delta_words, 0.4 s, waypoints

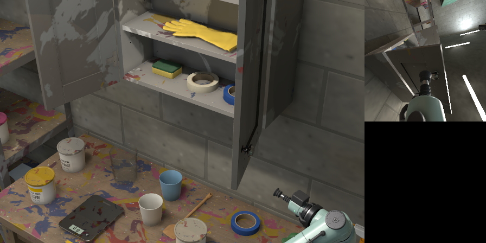R 237 1010 1147, -70 -10 71, -71 -5 -71, 40. Camera 2448, -1 56 83, 100 2 0

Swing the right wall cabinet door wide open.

R right 14 down 2 near 8 cw 2 tipleft 1
